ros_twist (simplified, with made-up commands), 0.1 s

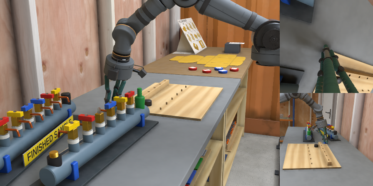R 751 8 26, 30 -11 -95, 89 -33 32, 17. Base. Camera 176 1028 397, 39 -88 -27, -92 -40 -2

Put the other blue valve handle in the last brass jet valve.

twist: {linear: {x: -0.031, y: 0.074, z: 0.133}, angular: {x: 0.09, y: -0.04, z: -0.25}}
gripper: {position: 0.000}
cmd_vel: {linear: {x: 0.000, y: 0.000}, angular: {z: 0.00}}
